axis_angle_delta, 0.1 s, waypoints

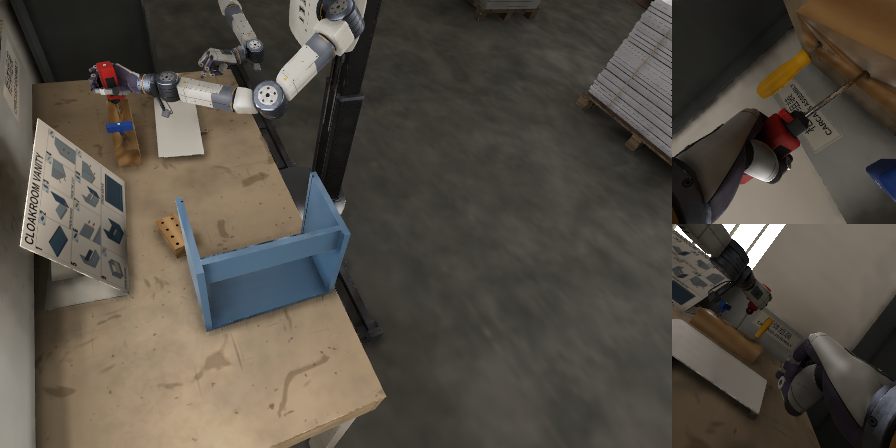R 458 -84 972, 71 6 -71, 70 6 71, 0, tips 21 44 80, 17 48 124, 6 43 74, -10 40 66, -22 39 60. L 814 86 1063, 98 17 -5, -17 98 6, 0, tips 13 -36 121, 20 -56 123, 5 -47 121, -12 -49 120, -27 -80 109. Base. Camera 710 1360 1888, -37 -53 -76, -90 40 16

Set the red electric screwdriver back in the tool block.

right position: 0.0 0.0 0.0; rotation: -0.07 0.14 0.99 0.4; thumb: 0.0 0.0 0.0; index: 0.1 0.0 0.0; middle: 0.0 0.0 0.1; ring: 0.0 0.0 0.0; little: 0.0 0.0 0.0
left position: 0.0 0.0 -0.4; rotation: 0.55 -0.83 0.00 0.4; thumb: 0.2 -2.5 -1.1; index: 0.0 1.2 -0.5; middle: 0.0 0.0 0.0; ring: 0.0 0.2 -0.1; little: -0.1 0.1 0.0
base: 0.0 0.0 0.0
